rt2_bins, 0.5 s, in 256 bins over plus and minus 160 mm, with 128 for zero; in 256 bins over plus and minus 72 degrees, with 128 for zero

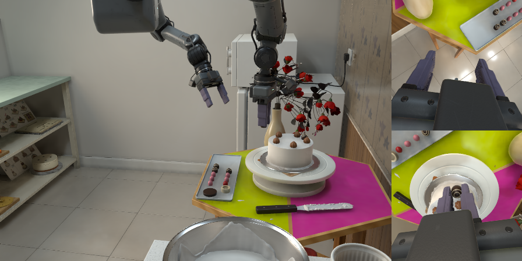R 420 -152 181, 0 0 -100, 52 86 0, 17. L 299 110 183, 32 -53 -78, -85 -52 0, 70. Base. Camera 150 -1261 553, 4 94 -33, 100 -5 -3

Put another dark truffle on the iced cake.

0 161 118 143 128 128 164 216 128 128 128 128 128 128 64 128 128 128
